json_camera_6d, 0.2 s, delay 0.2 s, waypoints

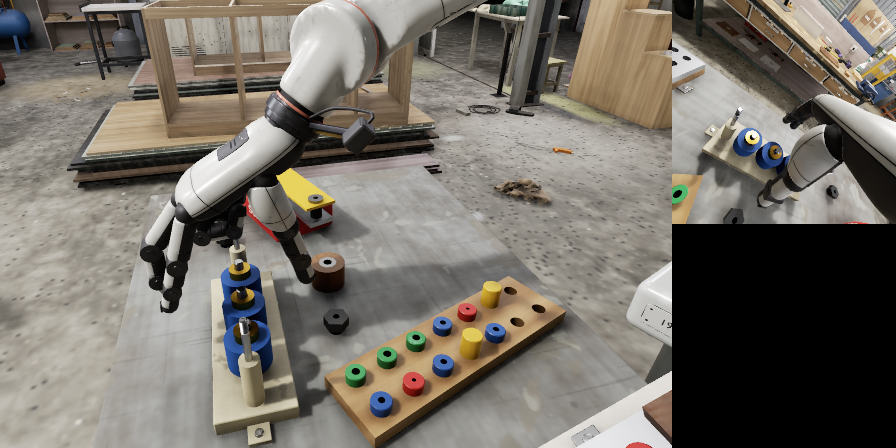R -116 69 536, 1 86 52, -97 13 -21, 136, tips 21 -15 175, 33 147 178, 9 146 178, -14 57 94, -30 56 84. Base. Camera 1284, -1 -86 -52
{"arm": {"position": [-0.116, 0.069, 0.536], "rotation": [0.248, 0.501, -0.829, -0.969, 0.133, -0.209], "gripper": 0.136, "thumb": [0.021, -0.015, 0.175], "index": [0.033, 0.147, 0.178], "middle": [0.009, 0.146, 0.178], "ring": [-0.014, 0.057, 0.094], "little": [-0.030, 0.056, 0.084]}, "base": [0.000, 0.000, 0.000]}

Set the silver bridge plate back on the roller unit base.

{"arm": {"position": [-0.116, 0.059, 0.535], "rotation": [0.248, 0.501, -0.829, -0.969, 0.132, -0.209], "gripper": 0.136, "thumb": [0.021, -0.013, 0.176], "index": [0.034, 0.146, 0.178], "middle": [0.009, 0.146, 0.178], "ring": [-0.014, 0.057, 0.094], "little": [-0.030, 0.056, 0.084]}, "base": [0.000, 0.000, 0.000]}
